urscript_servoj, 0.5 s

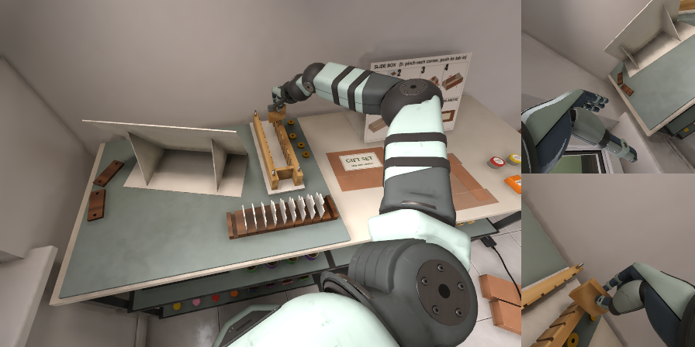R joints 109 53 55 72 34 10 -60, 659 -433 173, 18 -8 -98, 97 -18 19, 2, tips 13 29 104, 13 50 105, 6 38 53, -8 36 47. L joints 162 -11 -64 124 -63 -22 -30, 391 341 351, -1 1 -100, -97 25 1, 81, tips 13 10 103, 18 -89 104, 3 -89 105, -11 -90 102. Torso joints 748. Base. Head -31 53. Camera 118 -39 673, 51 -31 -80, -51 -86 0
servoj([1.9066, 0.9256, 0.9522, 1.2535, 0.5917, 0.1699, -1.0469]) # right
rq_move(250) # right
set_thumb([0.013, 0.029, 0.104]) # right
set_index([0.013, 0.050, 0.105]) # right
set_middle([0.006, 0.038, 0.053]) # right
set_ring([-0.008, 0.036, 0.047]) # right
servoj([2.8295, -0.1847, -1.1123, 2.1654, -1.1051, -0.3922, -0.5210]) # left
rq_move(0) # left
set_thumb([0.013, 0.010, 0.103]) # left
set_index([0.018, -0.089, 0.104]) # left
set_middle([0.003, -0.089, 0.105]) # left
set_ring([-0.011, -0.090, 0.102]) # left
set_torso([0.748])
set_base([0.000, 0.000, 0.0000])
set_head([-0.5404, 0.9288])

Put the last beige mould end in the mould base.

servoj([1.7596, 0.6174, 0.9731, 0.8328, 0.6610, 0.1418, -0.8814]) # right
rq_move(255) # right
set_thumb([0.014, 0.038, 0.102]) # right
set_index([0.014, 0.042, 0.103]) # right
servoj([2.8325, -0.1865, -1.1143, 2.1684, -1.1062, -0.3946, -0.5222]) # left
set_base([0.000, 0.000, -0.0002])
set_head([-0.5417, 0.9284])
